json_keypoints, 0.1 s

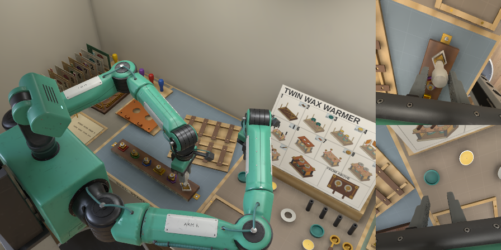R 603 -360 145, 0 0 -100, 0 -100 0, 32. L 411 -215 96, 0 -1 -100, -95 -30 0, 35. Base. Camera -100 -763 1166, 47 49 -73, 71 -70 -1
{"right": {"points": [603.2, -360.3, 264.7, 603.0, -334.6, 144.6, 603.1, -386.4, 144.7]}, "left": {"points": [410.6, -214.4, 216.2, 384.3, -223.8, 96.3, 437.1, -207.1, 96.2]}, "base": [0.0, 0.0, 0.000]}

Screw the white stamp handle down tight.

{"right": {"points": [602.9, -360.6, 264.7, 602.8, -335.0, 144.6, 602.9, -386.8, 144.8]}, "left": {"points": [409.5, -215.1, 216.3, 385.5, -233.9, 96.4, 434.0, -198.0, 96.2]}, "base": [0.1, 0.1, 0.000]}
